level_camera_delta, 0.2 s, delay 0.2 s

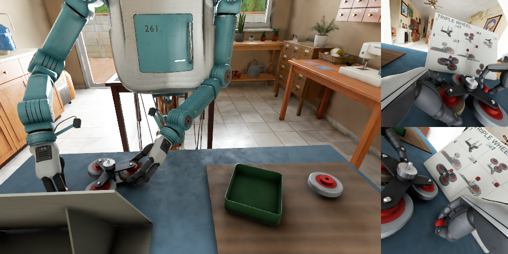R -353 419 406, 1 100 1, 39 0 -92, 13, tips 16 33 124, 24 62 125, 6 59 126. L -175 409 475, -80 57 -21, -25 0 97, 73, tips 16 1 126, 24 -87 125, 7 -88 125. Base. Camera 437, 0 48 88, 100 1 0

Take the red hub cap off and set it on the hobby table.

R500502501500500500487t501507498i499496499m500497499 L500500500500500500485t501473500i499515499m500514498
